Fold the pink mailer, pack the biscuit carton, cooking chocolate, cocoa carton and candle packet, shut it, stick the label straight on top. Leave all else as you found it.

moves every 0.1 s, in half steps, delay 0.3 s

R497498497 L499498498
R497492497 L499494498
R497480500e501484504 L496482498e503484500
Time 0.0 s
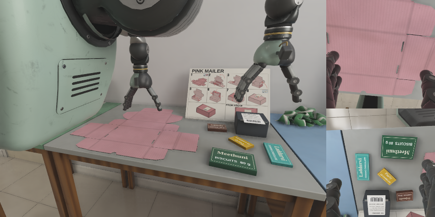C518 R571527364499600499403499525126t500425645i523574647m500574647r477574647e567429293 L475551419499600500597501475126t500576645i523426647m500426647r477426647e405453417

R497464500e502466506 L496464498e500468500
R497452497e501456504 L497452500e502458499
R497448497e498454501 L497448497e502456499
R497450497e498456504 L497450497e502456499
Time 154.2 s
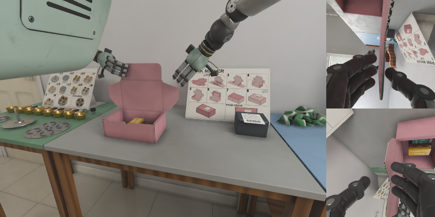C518 R518522427450571550449523417033t500474645i523525647m500525646r477525647e585448324 L456513447587540473528503596013t500516645i523485647m500486647r477485647e350462398

Lt500495500i500506499m500507499r500506499
Lt500495500i500506499r500506499
Lt500497499i500502499m500503499r500502499
Lt500488494i500505498m500507497r500505498
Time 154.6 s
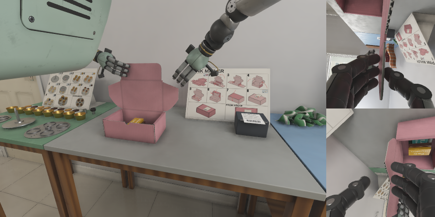C518 R518522427450571550449523417033t500474645i523525647m500525646r477525647e585448324 L456513447587540473528503596002t500512645i523491647m500492647r477491647e350462398

Lt500481489i500509496m500511495r500509496
Lt500478487i500511494m500513493r500511494
Lt500478488i500512495m500514494r500512495
Lt500479488m500514494
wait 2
L489502468531500492500
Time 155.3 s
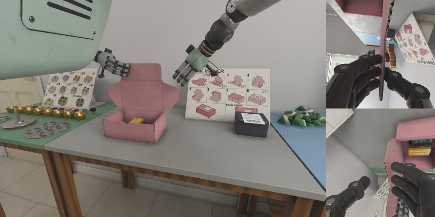C518 R518522427450571550449523417033t500474645i523525647m500525646r477525647e585448324 L456514447587540473529503596000t500509644i523494646m500494647r477494646e350462398

L480506437567500482500e403508448
L470516417586498475500
L470526413596498471500
L473538420598500471500i500513494m500513494r500508496
L478546431601500472500
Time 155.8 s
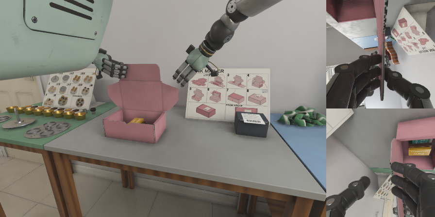C518 R518522427450571550449522417033t500474645i523525647m500525646r477525647e585449324 L454514439591539485528470591000t500509644i523493647m500494647r477495646e340463392

L483550450600500470500
L486554465600500470500e504560485
L493554480603498470500e528570504
L496550495601498472500e549582516
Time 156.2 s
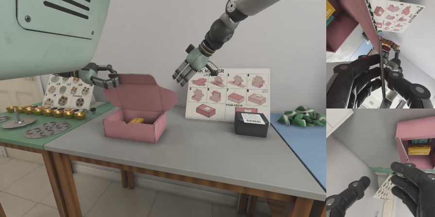C518 R518522427450571550449523417033t500474645i523525647m500525646r477525647e585449324 L449521423598520508514412546000t500510645i523492647m500495647r477497645e323470376

L500548507600500470500
L502546516598500471500
L504540519591498472500
L503530518579500476500
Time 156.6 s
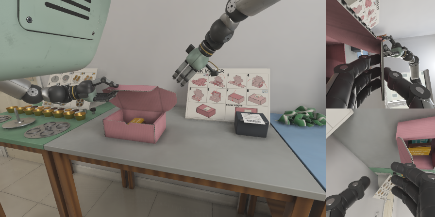C518 R518522427450571550449523417033t500474645i523525647m500525646r477525647e585449324 L448532421598485510489407464000t500510645i523493647m500495647r477496646e331489376

L502518509548500487500
L501506502513498498500
L499490498478498507500
L499476498451500514500
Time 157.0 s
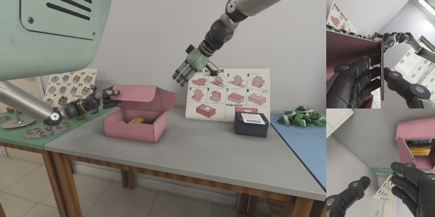C518 R518522427450571550449522417033t500474645i523525647m500525646r477525647e585449324 L449538425594467496476442422000t500510644i523493647m500495647r477496646e348507378

L500472500440500517500
L500470500439498518500
L501468502437498520500
L502466506434500519500
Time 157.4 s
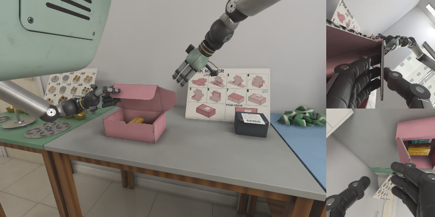C518 R518522427450571550449523417033t500474645i523525647m500525646r477525647e585449324 L449534425597476505483420443000t500510644i523493647m500495647r477496646e339497378

L502466509436500518500
L503466510436500518500
L505468514436500518500e484448505
L505468516439500518500e493452510
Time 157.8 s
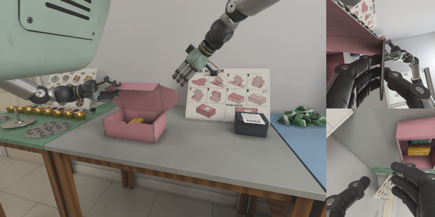C518 R518522427450571550449523417033t500474645i523525647m500525646r477525647e585449324 L450529427599492512495402482000t500510644i523494647m500495647r477495646e330487377

L506470518440500517500e501460514
L506472518443500518500
L503482510464500512500
L500492503
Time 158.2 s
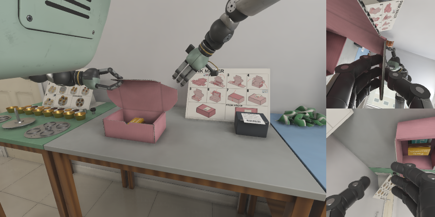C518 R518522427450571550449523417033t500474645i523525647m500525646r477525647e585449324 L451522431598514510510407534000t500509644i523495646m500495647r477494646e326474378

hold
hold
Lt500483492i500508496m500510496r500507497
Lt500494498i500503499m500503499r500503499
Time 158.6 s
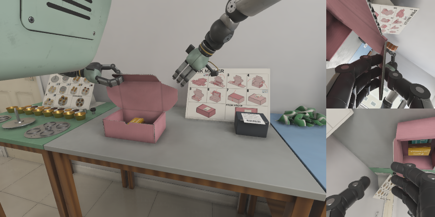C518 R518522427450571550449523417033t500474645i523525647m500525646r477525647e585449324 L451520432597521507515414549000t500509644i523495646m500495647r477494646e326471379

Lt500501500i500499500m500499500r500499500
hold
Lr500499500
Lt500501500i500499500m500499500r500499500
Lt500503500i500497500m500497500r500497500
Lt500507499i500492499m500491499r500493500
Lt500511499i500489499m500488499r500490500
Lt500508500i500491500m500491500r500491500
Lt500504500m500495500
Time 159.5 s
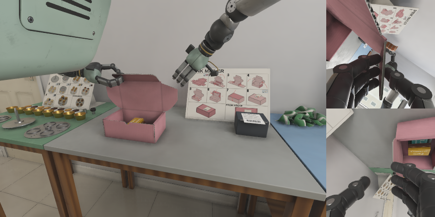C518 R518522427450571550449523417033t500474645i523525647m500525646r477525647e585449324 L451520432597521507515414549004t500513645i523491647m500491647r477491646e326471379

hold
hold
hold
L488496497t500504500i500496500m500496500r500496500
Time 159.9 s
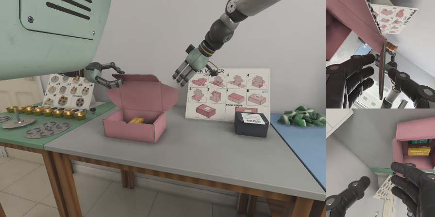C518 R518522427450571550449523417033t500474645i523525647m500525646r477525647e585449324 L451520432597521507515414549022t500521645i523482646m500481647r477481646e326471379

L472492496t500506500i500494500m500494500r500494500
L442486493i500494500
L417482492497498500500
L411484502491492504500
L421488512481486512500
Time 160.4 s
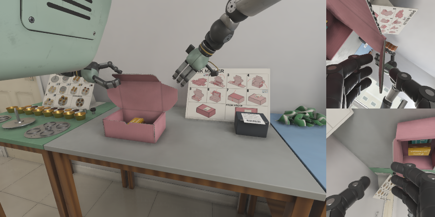C518 R518522427450571550449522417033t500474645i523525647m500525646r477525647e585449324 L445519432597521508515414549031t500525645i523477646m500477647r477477646e322469375

L446496521474478515500
L469504528469474518500
L481506532467474520500
L485506534466474521500
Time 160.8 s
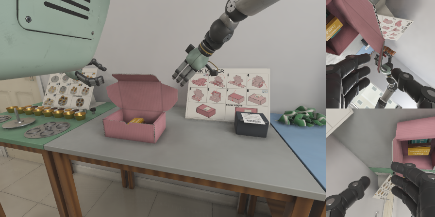C518 R518521427450571550449523417033t500474645i523525647m500525646r477525647e585449324 L428517435594529515514422561033t500527645i523475646m500475647r477475646e314464366

L485508534467472522500
L485508534467472522500e519476528
L487506532467472520500
L487506530469474518500
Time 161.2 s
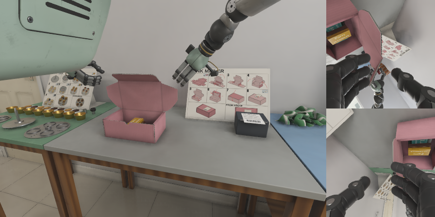C518 R518522427450571550449523417033t500474645i523525647m500525646r477525647e585449324 L424519443584549523510443581033t500527645i523475646m500475647r477475646e315461368

L493504518480484513500
hold
L499498498
hold
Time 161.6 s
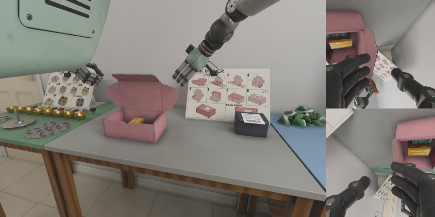C518 R518522427450571550449523417033t500474645i523525647m500525646r477525647e585448324 L421521449573564525501462593033t500527645i523475646m500475647r477475646e319457373

R496502495503500500500t500502500i500498500m500499500r500498500 L502502496t500499500i500502500m500502500r500501500
R479520486516498495500t500505500i500495500m500496500r500495500 L519520498t500496500i500505500m500505500r500505500
R460538477530498490500r500495500 L536538501498500501500
R458544487522500493500t500505500i500495500m500496500r500495500 L543544500t500496500i500505500m500505500r500505500
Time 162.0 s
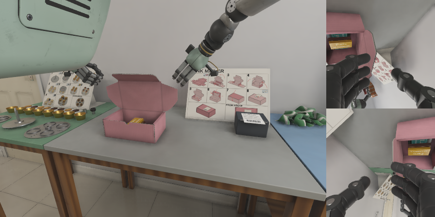C518 R517522427450571551449523417033t500474645i523525647m500525646r477525647e585449324 L421521449572564525501462593033t500527645i523475646m500476647r477475646e319457374

R465540504509500498500t500505500i500495500m500496500r500495500 L539540496t500496500i500505500m500505500r500505500
R470534513t500504500i500495500m500496500r500496500 L532534496t500496500i500505500r500504500
R476526511i500497500m500496500 L524528495t500496500i500503500
R484516505t500505498i500498499m500498500r500497499 L516516495t500499500i500501500r500501500
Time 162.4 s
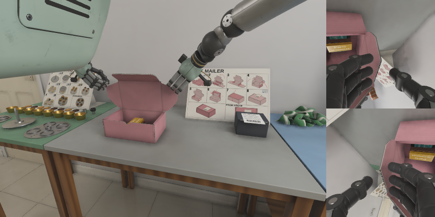C518 R509531425453565560451537421023t500479645i523519647m500520646r477519647e585454325 L430530449572565524502463593023t500522644i523481647m500481647r477481646e324461379

R493508500t500501500i500499500r500499500 L508506494t500492498i500504499m500505499r500504499
Rm500499500 L503500498t500498500i500501500m500501500r500501500
R499498498 Lt500496499i500502499m500502499r500502499
Lt500501501i500499500m500498500r500499500
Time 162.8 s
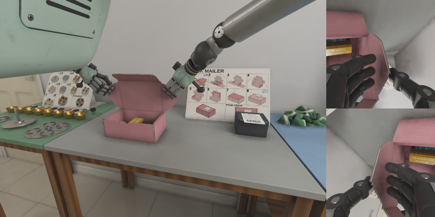C518 R506535427453565560451537421016t500483644i523516646m500517646r477516646e583456329 L433535449572565524501463593018t500519644i523484646m500484647r477483646e327463381

hold
hold
Li500499501r500499501
R499496496
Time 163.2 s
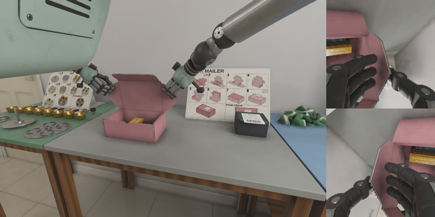C518 R506535427453565560451537421016t500482645i523516647m500516646r477516647e583456329 L434535449572565525501463593014t500517644i523485646m500485646r477485646e327463382

R498496494
R499496496
hold
hold
Rt500501500i500499500r500499500 Li500502500r500502500
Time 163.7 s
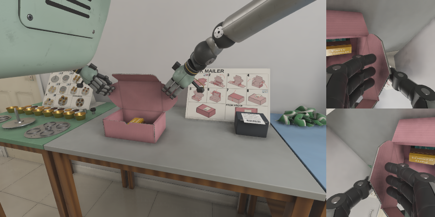C518 R505535427453565560451537421016t500482645i523516647m500516646r477516647e583456329 L434535449572565525501463593015t500517645i523484647m500484646r477484647e327463382

Rt500505500i500496500m500496500r500495500 Lt500496501i500505500m500503501r500505500
Ri500495500 Li500506500m500504501r500506500
Rt500505500i500495500m500496500r500495500 Lt500495500i500506500m500505500r500506500
Rt500505500i500495500m500496500r500495500 Lt500494500i500506500m500506500r500506500
Rt500505500i500495500m500496500r500495500 Lt500494500i500506500m500506500r500506500
Rt500505500i500495500m500496500r500494500 Lt500494500i500505500m500505500r500501500
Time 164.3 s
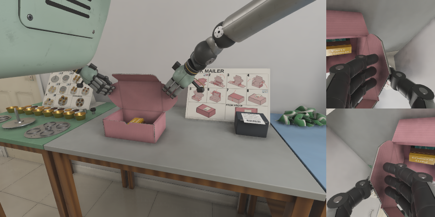C518 R505535427453565560451537421009t500486645i523512647m500513646r477512647e583456329 L434535449572565525501463593010t500515645i523488647m500487647r477488647e327463382

Rt500500499i500499500m500496501r500498500 Lt500497499i500502499m500501499r500503499
Rt500500499m500496500r500500499 L500498497t500492496i500504497m500503498r500505497
Rt500502499i500498499m500498500r500498499 Lt500487493i500507496m500506497r500509496
Rt500508497i500496498r500495498 Lt500484492i500509496m500507497r500510496
Rt500514495i500493498m500497498r500492498
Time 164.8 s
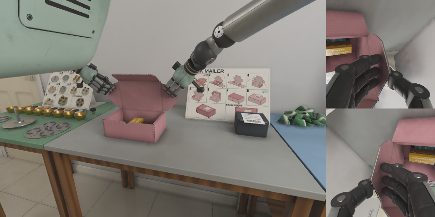C518 R505535427453565560451537421002t500488646i523508647m500508647r477508648e583456329 L434535449572565525501463593002t500511646i523492648m500491647r477491648e327463382

Rt500517492i500491496m500494496r500491496 Li500510496m500507497
Rm500493496r500491496
hold
Rt500515493
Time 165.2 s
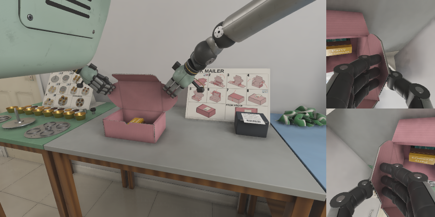C518 R505535427453565560451537421001t500489645i523508647m500508647r477507647e583456329 L434535449572565524502463593000t500510645i523493647m500492646r477492647e327463382

hold
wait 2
R492498489486526511500 L500498487482474499500
R484498479470554523500e493494518 L502498476463450498500
R475498474468562531500e490500520 L505498466457440490500
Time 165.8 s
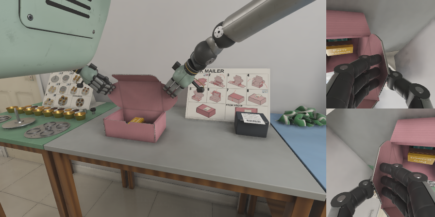C518 R505535427453565560451537421000t500490645i523507646m500507646r477507647e583456329 L434535449572565524502463593000t500510645i523493647m500493646r477493647e327463382

R469500476475564536500e490508520 L511500462458436484500i500506497m500505498r500510496e498508497
R464502479483564540500i500494498m500494498r500490496e490516523 L518502464463436478500e496510495
R464502485490562540500e488518527 L524500469470438473500
R463502490496560538500 L528500471476440471500
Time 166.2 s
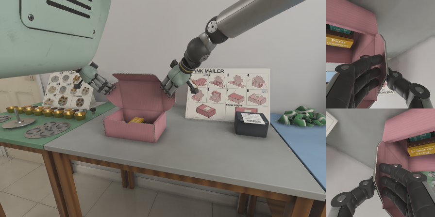C518 R502535423464569562420511441000t500491645i523506646m500507646r477507647e582457331 L434535444565569532466489593000t500510645i523495646m500493646r477492647e325464380

R464502495502556536500 L529500476483444470500
R468502497507548530500 L524500479491454472500m500506498r500512495
R474502495512538519500 L518500481499464478500
R477504490514524509500 L513504480507476482500
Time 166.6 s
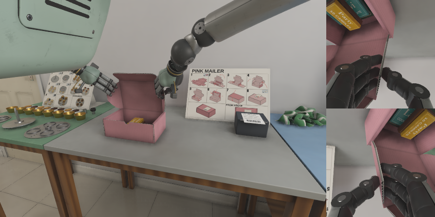C518 R497535421474566570404486478000t500491644i523506646m500507646r477507647e580460335 L438536439560566544432514572000t500509644i523495646m500493646r477491648e325467379

R482508486517512502500e491548502 L507506480513488488500
R485510484518506501500t500512494i500492496m500492496r500488494e489556498 L502508479516494491500
R487510482519502498500e482550509 L500508480517498492500
R494512482518500494500e475550516 L497510482518500494500t500488494i500509496
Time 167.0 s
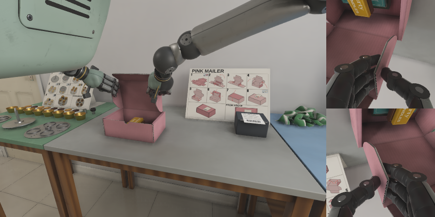C518 R491536420487556582404472504000t500492644i523507647m500508647r477508648e576471340 L442537436556556561418529549000t500508644i523494646m500492647r477492648e326476377

R495514484518500494500e470554517 L497512482518500494500e499542478
R497516482519500496500e465562516 L497514482520500493500e502548476
R495522476527500492500e455586506 L496520478526502491500
R494528472534500489500e449608486 L494526472533502490500
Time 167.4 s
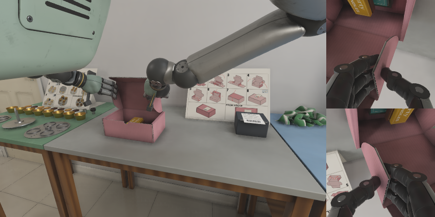C518 R489538417489547587404473503000t500492644i523507647m500507646r477507647e573479342 L441538433557548567418527550000t500508644i523493647m500492647r477493648e325480374

R496534471538500487500t500512496e457608462 L493530470538502491500
R497534472536498485500e467592450 L492532473538502491500
R499534476533498488500e473574448 L495530476537504492500
R498530481527498490500e478554454 L496526481531504494500
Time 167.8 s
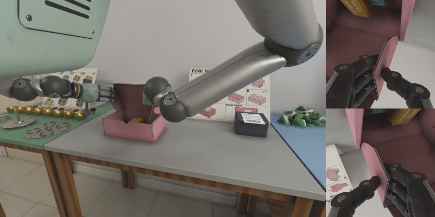C518 R488543413491528596402479497000t500492644i523507646m500508646r477508647e563501339 L440543428560529575420522556000t500508644i523493647m500492647r477493648e327494368

R499518488517498492500e487530472 L499516488518502497500t500489495m500507496r500511494
hold
hold
hold
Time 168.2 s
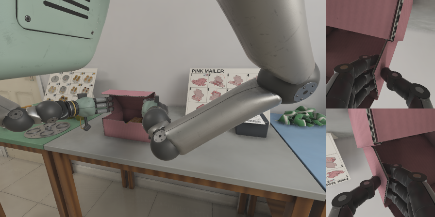C518 R488548409491509599401487493000t500492644i523506646m500508646r477508648e559511331 L438548424562509578422512561000t500508644i523493647m500492647r477493648e330502365

Lt500494498i500504499m500504499r500506498
Lt500500501i500501500m500500501r500500501
Lt500501500i500499500m500499500r500499500
hold
Lt500501499i500499499m500499499r500499499
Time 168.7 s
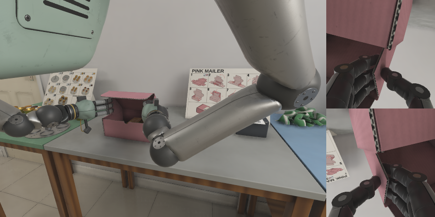C518 R488549409491507599401489492000t500492644i523506646m500508646r477508648e558513330 L438549424562507578422511561000t500509644i523493647m500492647r477492648e331504365

Lr500499499
Rt500510496m500491496r500486494 Lt500505500i500495500m500495500r500495500
Lt500509500i500492500m500493500r500491500
Lt500510500m500493500r500493500
Lt500509500i500495500
hold
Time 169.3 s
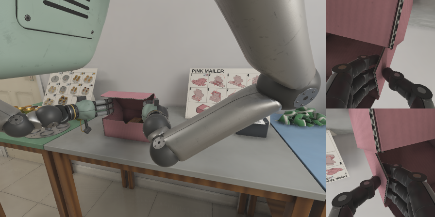C518 R488549409491507599401489492000t500492644i523506646m500508646r477509648e558513330 L438549424562507578422511561006t500513644i523489647m500489646r477489647e331504365

Lt500500501
Lt500497501
hold
Ri500493497m500490495r500485492
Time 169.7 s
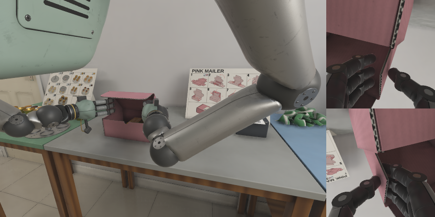C518 R488549409491507599401489492000t500492644i523506646m500508646r477509648e558513330 L439549424562507578422511561021t500522644i523483647m500483646r477483647e331504365

hold
hold
hold
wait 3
L498498491503504500500t500503500i500497500m500497500r500497500
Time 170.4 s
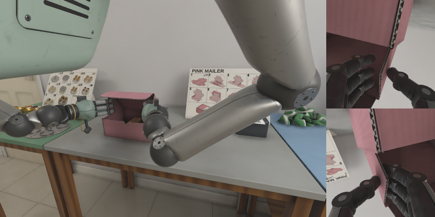C518 R488549409491507599401489492000t500492644i523506646m500508646r477508648e558513330 L439549424562507578422511561018t500519645i523483647m500483646r477483647e331504365

L492498483503510500500t500506500i500493500m500493500r500493500
L478498464501524504500t500509500i500490500m500490500r500490500
L463496448500538507500t500511500i500489500m500489500r500489500
L450490450498544517500t500512500i500488500m500488500r500488500
L441480464494546525500t500513500i500488500m500488500r500488500
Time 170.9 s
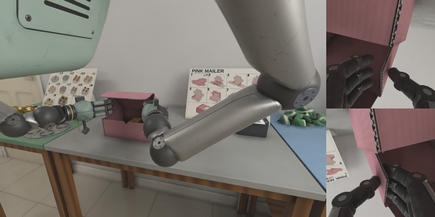C518 R488549409491507599401489492000t500492644i523506646m500508646r477508648e558513330 L438549421567507574426510566025t500522645i523479647m500479646r477479647e330502365

L437472480491544532500t500513500i500488500m500488500r500488500
L440466487492542536500t500513500i500488500m500488500r500488500
L451454494493540538500t500513500i500488500m500488500r500488500
L464444502494538539500m500492500r500492499
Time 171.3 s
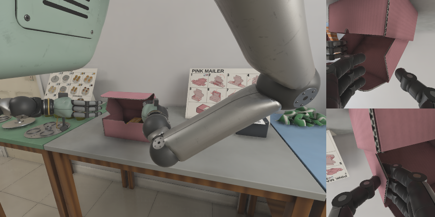C518 R488549409491507599401489492000t500492644i523506646m500508646r477508648e558513330 L426547412585519549449504586052t500535645i523465647m500465646r477466647e315483359

L480430510497536542500
L494424515499534546500
L503424518499534546500r500499500
L514432519496534545500
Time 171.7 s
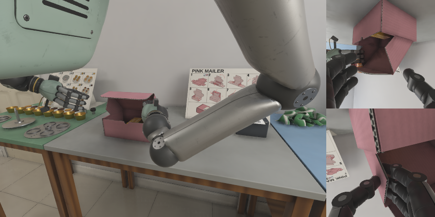C518 R488549409491507599401489492000t500492644i523506646m500508646r477508648e558513330 L417537411586545523475496597077t500548646i523453647m500453647r477453647e306464350

Rt500509497i500494498r500484492 L529450526492530546500e564468619
L546470528488528547500
L557484530483526548500
L564494529482524549500
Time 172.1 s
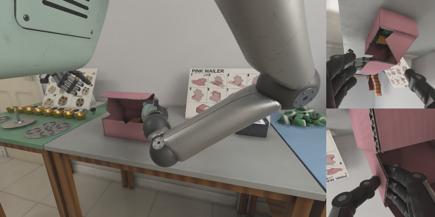C518 R488549409491507599401489492000t500492644i523506646m500508646r477508648e558513330 L417523415570571503502494600079t500549645i523452647m500452647r477452647e310459359

L567498530482522546500e668440617
L566500525482522543500e681432592
L563500520486520541500e685430564
L562502516486516538500e690442540
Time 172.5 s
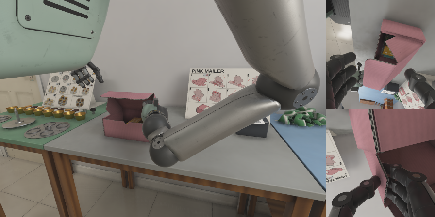C518 R488549409491507599401489492000t500492645i523506647m500508646r477508648e558513330 L430521422536591479521513597079t500549645i523452647m500452647r477452647e343447394

L565504514487514532500e693456518
L583512498492512523500e674472499
L598518481497508512500e645484486
L603520470499502506500e614498482
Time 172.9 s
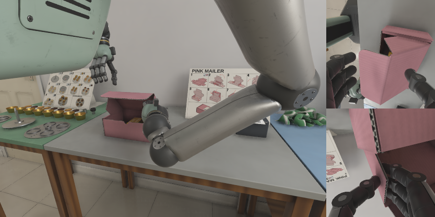C518 R488549409491507599401489492000t500492645i523506647m500508646r477508648e558513330 L443522426507594466527532591079t500550645i523452647m500452647r477452647e383434403

L593524468501500502500
L554534472
L514544482
L493546490
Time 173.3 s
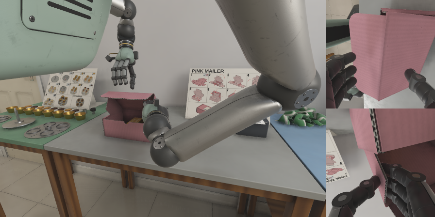C518 R488549409491507599401489492000t500491645i523506647m500508646r477508648e558513330 L465527421499593464528535589079t500550645i523452647m500452647r477452647e409433400

L491540492499500498500
L495522494
L498508497
R499498498 Li500501500
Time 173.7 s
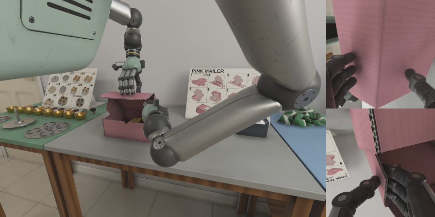C518 R488549409491507599401489492000t500491645i523506647m500507646r477508648e558513330 L466536419499593464528535589079t500550645i523452647m500452647r477452647e410438401

hold
Rt500507497i500496498m500492496r500487494 Li500502500
Rt500502499i500499499m500497499r500496498
Rt500499500i500501500m500501500r500501500
Li500503500
Rt500499500i500501500m500501500
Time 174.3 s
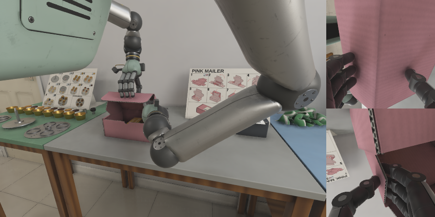C518 R488549409491507599401489492000t500491645i523507647m500508647r477510648e558513330 L466537419499593463529535589079t500549645i523451646m500452647r477452647e410440402

Rt500499500i500501500m500501500r500500499
Rt500497500i500503500m500503500r500503500
Rt500493500i500508500m500506500r500507499 Li500504501
Rt500488500i500511500m500510500r500511499
Rt500490500i500510500m500509500r500513498
Rt500494500m500506500
Rr500508499 Li500505500
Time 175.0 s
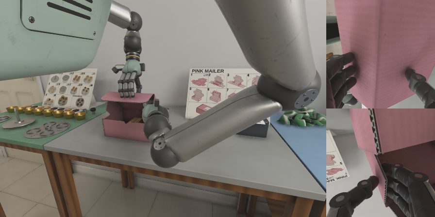C518 R488549409491506599401489492006t500487645i523510647m500512647r477512648e558513330 L466537419499593463529535589079t500549645i523451646m500452647r477452647e410440402

R496498498500500500500
R496498491500496500500r500502500 Li500506500
R493498478498490497500e522490476
R496492441493468490500r500499501e569456436 Li500507501
